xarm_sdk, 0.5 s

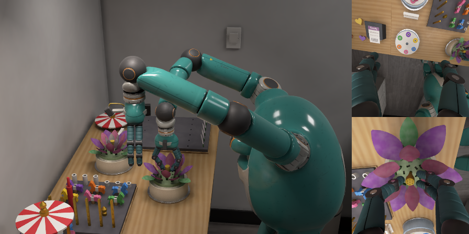R 426 -36 117, -1 -1 -100, -99 13 1, 24, tips 0 -21 145, 12 20 147, -12 20 146. L 489 375 440, 0 1 -100, 0 -100 -1, 126, tips 0 75 145, 12 -74 147, -12 -74 147. Base. Camera 344 1600 1148, 2 -89 -45, -100 -2 -2
right.set_servo_cartesian([425.6, -36.1, 117.5, 179.5, -0.5, -97.6])
right.set_gripper_position(162)
right.move_thumb(0.0, -21.2, 145.3)
right.move_index(11.5, 20.3, 146.9)
right.move_middle(-11.5, 19.6, 146.3)
left.set_servo_cartesian([488.8, 374.7, 440.3, -179.5, 0.2, 0.0])
left.set_gripper_position(850)
left.move_thumb(0.0, 75.1, 145.4)
left.move_index(11.5, -74.1, 146.5)
left.move_middle(-11.5, -74.1, 146.5)
base.move(0.0, 0.0, 0.0)

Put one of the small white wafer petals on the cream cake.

right.set_servo_cartesian([425.7, -36.9, 148.6, 179.4, -0.5, -97.6])
right.set_gripper_position(166)
right.move_thumb(0.0, -22.1, 145.3)
right.move_index(11.5, 20.6, 146.9)
right.move_middle(-11.5, 19.9, 146.3)
base.move(0.0, 0.2, 0.0)
